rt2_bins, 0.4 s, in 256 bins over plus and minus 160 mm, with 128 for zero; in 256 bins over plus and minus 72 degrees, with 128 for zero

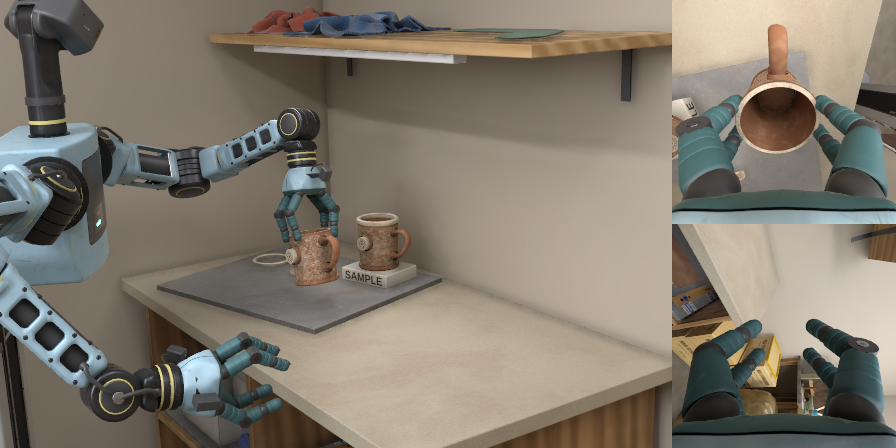R 391 -425 955, 93 34 -14, 20 -15 97, 45, tips 18 -30 131, 19 30 131, -19 30 131, -19 -30 131. L 499 217 994, 2 -25 -97, -87 -48 10, 71, tips 19 38 131, 19 -49 131, -19 -52 130, -19 41 132. Base. Camera 362 -1641 1463, 10 97 -24, 99 -11 -4

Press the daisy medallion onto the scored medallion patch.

0 128 128 128 128 128 128 151 128 128 128 128 128 128 128 128 128 128 128 128 129 138 97 137 134 128 127 128 128 128 128 128 128 128 128 128 127 128 128 128 128 128
